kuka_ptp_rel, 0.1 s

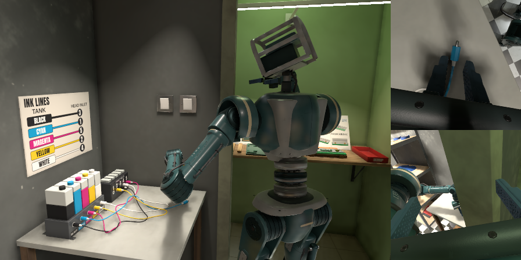R joints 59 36 -4 114 -59 81 -13, 355 -125 564, -2 99 -14, 100 2 0, 110. L joints -22 49 6 124 58 -82 -57, 306 314 49, 14 -25 -96, -98 -20 -9, 24. Torso joints 493. Base. Camera -764 759 570, 89 -42 -18, -43 -90 1

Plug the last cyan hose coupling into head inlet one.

L: PTP_REL {A1 0.91, A2 -0.56, A3 -0.46, A4 -3.30, A5 3.23, A6 0.63, A7 -3.21}
